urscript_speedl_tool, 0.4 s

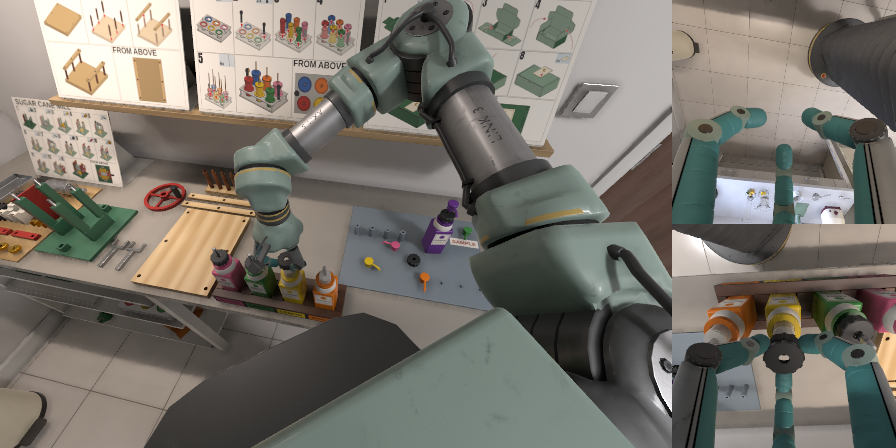R -110 476 295, -1 100 0, -72 0 69, 33, tips 0 -24 146, 20 12 146, -22 12 145. L -487 109 -38, 0 100 0, 88 0 47, 40, tips 0 28 146, 24 -14 146, -24 -14 146. Head -25 50. Camera 693, 0 77 64, 100 0 0

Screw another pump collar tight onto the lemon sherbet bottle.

speedl(in_tool([-0.002, 0.000, 0.023, 0.00, 0.00, 0.00]), a=5) # right
rq_move(223) # right
set_thumb([0.000, 0.000, 0.000]) # right
set_index([0.000, 0.000, 0.000]) # right
set_middle([0.000, 0.000, 0.000]) # right
speedl(in_tool([0.000, 0.000, 0.000, 0.00, 0.00, 0.00]), a=5) # left
rq_move(183) # left
set_thumb([0.000, 0.000, 0.000]) # left
set_index([0.000, 0.000, 0.000]) # left
set_middle([0.000, 0.000, 0.000]) # left
set_head([0.00, 0.00])
